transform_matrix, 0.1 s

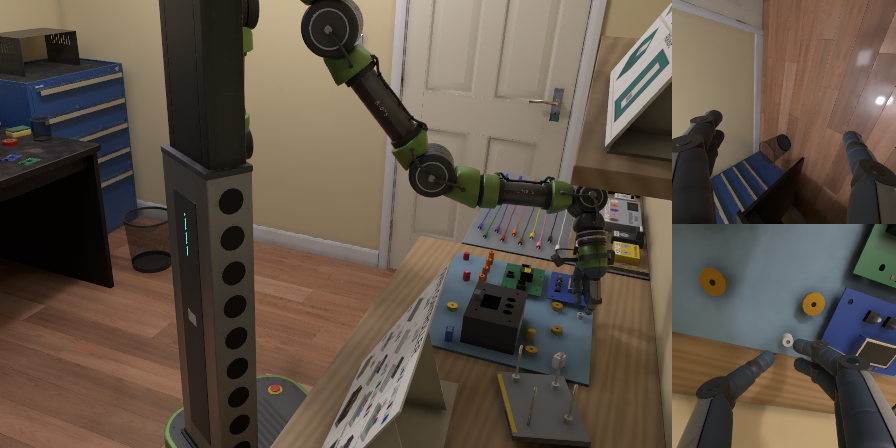R 471 -687 903, 11 -3 -99, 61 79 5, 20, tips 0 -19 146, 12 18 147, -12 18 147. L 217 647 822, 54 41 -74, -62 -40 -67, 126, tips 0 75 145, 12 -74 147, -12 -74 147. Base. Camera -723 -1295 1620, 56 72 -41, 80 -60 3
right matrix: -0.782 0.613 0.111 0.471 0.615 0.788 -0.027 -0.687 -0.105 0.047 -0.993 0.903; gripper: 0.020; thumb: 0.000 -0.019 0.146; index: 0.012 0.018 0.147; middle: -0.012 0.018 0.147
left matrix: 0.569 -0.624 0.536 0.217 -0.822 -0.398 0.409 0.647 -0.042 -0.673 -0.739 0.822; gripper: 0.126; thumb: 0.000 0.075 0.145; index: 0.012 -0.074 0.147; middle: -0.012 -0.074 0.147
base: 0.000 0.000 0.000

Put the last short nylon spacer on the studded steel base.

right matrix: -0.786 0.606 0.119 0.477 0.608 0.793 -0.023 -0.683 -0.108 0.054 -0.993 0.903
left matrix: 0.569 -0.623 0.537 0.217 -0.822 -0.397 0.409 0.647 -0.042 -0.674 -0.737 0.822
